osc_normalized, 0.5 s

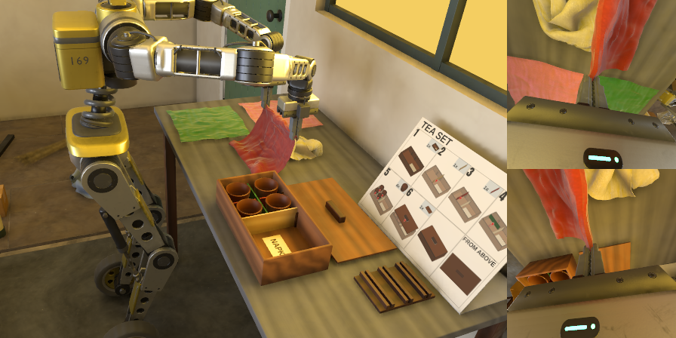R 505 -211 140, 0 0 -100, 100 5 0, 2. L 495 10 140, 0 0 -100, -100 -5 0, 2. Base. Camera -58 -1337 803, 31 79 -53, 94 -32 7

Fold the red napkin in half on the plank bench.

[-0.066, 0.001, 0.201, 0.000, 0.000, 0.000, 1.00, -0.065, -0.001, 0.197, 0.000, 0.000, 0.000, 1.00, 0.000, 0.000, 0.000]
